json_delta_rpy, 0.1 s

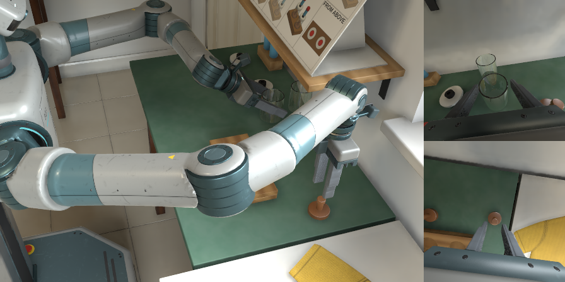R 729 -310 897, 0 0 -100, 1 -100 0, 41. L 764 74 854, 82 1 -57, 1 -100 0, 91. Base. Camera 251 -992 1720, 21 72 -66, 96 -27 1

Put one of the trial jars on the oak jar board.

{"left": {"grip": 0.58}}
